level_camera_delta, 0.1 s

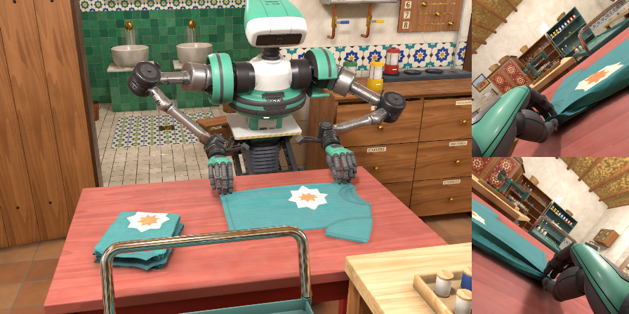R -33 620 1306, 10 77 -63, 12 -64 -76, 5, tips 15 38 123, 21 58 125, 4 58 125, -12 57 122, -28 59 109. L 326 618 1365, 9 82 -56, -14 57 81, 2, tips 17 -42 123, 21 -59 125, 4 -59 125, -12 -57 122, -28 -59 109. Base. Camera 644, -1 36 93, 100 1 0

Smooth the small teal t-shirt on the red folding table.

R500500501505500501512t499492501i500505501m500504500r500506500l500507500 L500500501503500500513t498512502i500496501m500496501r500494500l500494500
